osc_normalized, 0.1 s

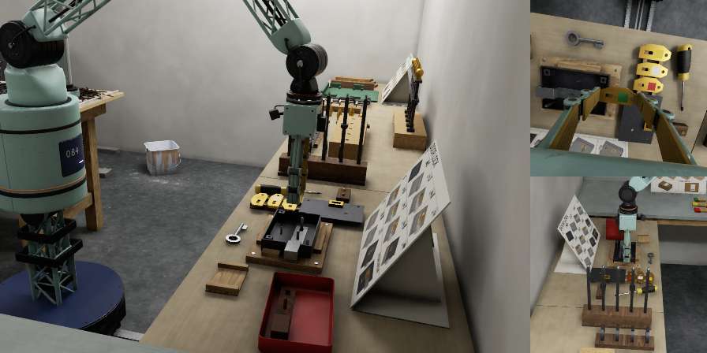R 904 -133 866, -1 1 -100, 0 100 1, 90. Base. Camera 1087 -1349 1362, -20 91 -35, 97 23 4

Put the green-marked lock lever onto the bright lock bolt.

[0.036, -0.134, 0.000, 0.000, 0.000, 0.000, 0.12, 0.000, 0.000, 0.000]
